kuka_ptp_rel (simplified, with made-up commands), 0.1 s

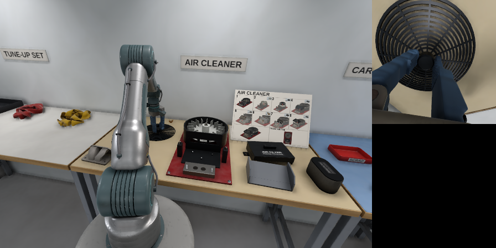R joints 14 40 87 0 54 -36, 629 -144 18, -1 0 -100, -37 93 1, 34. Torso joints 108. Base. Camera -322 -41 536, 85 -27 -45, -29 -96 2

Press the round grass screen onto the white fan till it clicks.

PTP_REL {A1 0.09, A2 -0.37, A3 -0.18, A4 0.00, A5 0.55, A6 -0.09}
GRIP(0.2)
